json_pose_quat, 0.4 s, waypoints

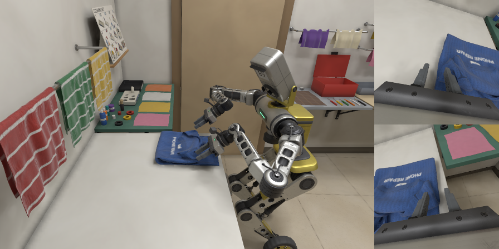R 448 -110 858, 78 -2 -62, -2 -100 -1, 38. L 463 188 859, 79 -2 -62, -1 -100 1, 38. Base. Camera 581 1110 1526, -6 -88 -48, -100 5 2
{"right": {"position": [0.448, -0.110, 0.858], "rotation": [0.003, 0.901, -0.012, 0.433], "gripper": 0.038}, "left": {"position": [0.463, 0.188, 0.859], "rotation": [0.009, 0.899, -0.003, 0.438], "gripper": 0.038}, "base": [0.000, 0.000, 0.000]}

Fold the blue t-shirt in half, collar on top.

{"right": {"position": [0.471, -0.098, 0.887], "rotation": [0.006, 0.948, -0.011, 0.319], "gripper": 0.043}, "left": {"position": [0.484, 0.170, 0.885], "rotation": [0.003, 0.946, -0.006, 0.324], "gripper": 0.044}}
